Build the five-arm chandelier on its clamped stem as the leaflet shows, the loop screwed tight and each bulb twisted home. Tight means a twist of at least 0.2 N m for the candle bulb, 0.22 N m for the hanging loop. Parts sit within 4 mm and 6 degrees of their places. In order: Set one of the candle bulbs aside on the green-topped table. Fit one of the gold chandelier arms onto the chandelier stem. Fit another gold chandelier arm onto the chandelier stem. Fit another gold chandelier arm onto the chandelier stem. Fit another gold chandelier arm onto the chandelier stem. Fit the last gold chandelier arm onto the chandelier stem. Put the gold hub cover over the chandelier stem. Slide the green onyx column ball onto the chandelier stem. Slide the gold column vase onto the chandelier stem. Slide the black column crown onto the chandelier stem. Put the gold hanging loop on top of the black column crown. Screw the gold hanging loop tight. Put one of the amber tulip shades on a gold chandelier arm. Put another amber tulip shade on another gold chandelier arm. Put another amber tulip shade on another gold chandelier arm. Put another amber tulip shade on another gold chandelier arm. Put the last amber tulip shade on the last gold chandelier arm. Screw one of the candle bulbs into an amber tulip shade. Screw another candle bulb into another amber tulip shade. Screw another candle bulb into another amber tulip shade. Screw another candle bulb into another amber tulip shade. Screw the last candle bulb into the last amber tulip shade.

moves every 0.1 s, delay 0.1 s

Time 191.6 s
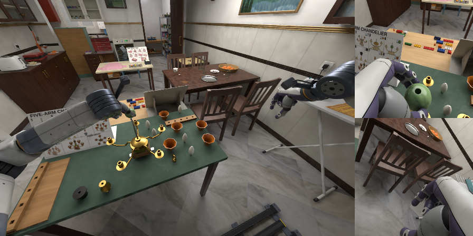C539 R605574351502600509516491598026t515518624i515576625m507543574r490540566l479539559e640551253 L443583362531582548584500446042t516481624i524423625m507424625r490457556l478458551e381571286 E500540

L493512509
hold
Lt500486497i498507499
hold
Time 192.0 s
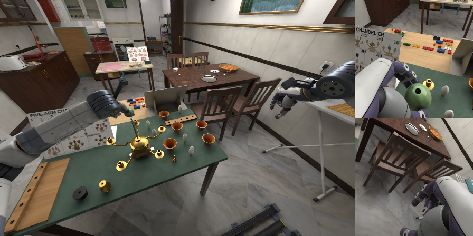C539 R605574351502600509516491598026t515518624i515576625m507543574r490540566l479539559e640551253 L440587366532582548584500445042t516481624i524423625m507424625r490457556l478458551e380572284 E500540

L500500500
hold
hold
hold
